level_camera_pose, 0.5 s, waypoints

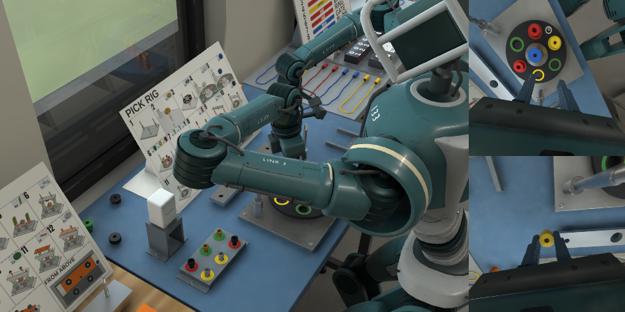R 139 909 1229, 0 100 1, -42 1 -91, 26. L 132 832 970, 17 99 3, 19 0 -98, 43. Base. Camera 1780, -1 63 78, 100 1 0
R535727557500600501458501409026 L533708492517599503519500402043 B500500500

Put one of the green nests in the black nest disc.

R528722524501600500476500403014 L491699488514599502518499402043
